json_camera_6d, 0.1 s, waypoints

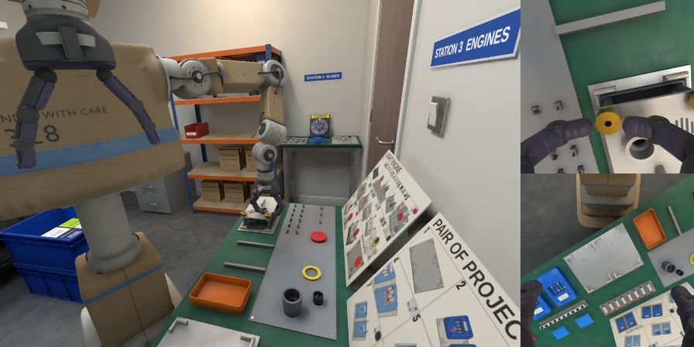R -223 -40 325, 6 94 34, 75 -27 60, 126, tips 0 -74 146, 0 74 147. L 29 152 862, 7 94 34, -90 -9 43, 26, tips 0 22 130, 0 -21 131. Base. Camera 1287, -7 -94 -34
{"right": {"position": [-0.223, -0.040, 0.325], "rotation": [-0.656, -0.219, 0.722, 0.752, -0.270, 0.601], "gripper": 0.126, "thumb": [0.000, -0.074, 0.146], "index": [0.000, 0.074, 0.147]}, "left": {"position": [0.029, 0.152, 0.862], "rotation": [-0.435, 0.338, -0.834, -0.898, -0.095, 0.430], "gripper": 0.026, "thumb": [0.000, 0.022, 0.130], "index": [0.000, -0.021, 0.131]}, "base": [0.000, 0.000, 0.000]}

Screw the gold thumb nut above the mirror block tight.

{"right": {"position": [-0.223, -0.039, 0.325], "rotation": [-0.656, -0.218, 0.722, 0.752, -0.271, 0.601], "gripper": 0.126, "thumb": [0.000, -0.074, 0.146], "index": [0.000, 0.074, 0.147]}, "left": {"position": [0.029, 0.152, 0.864], "rotation": [0.020, 0.350, -0.936, -0.997, 0.072, 0.005], "gripper": 0.026, "thumb": [0.000, 0.022, 0.130], "index": [0.000, -0.021, 0.131]}, "base": [0.000, 0.000, 0.000]}
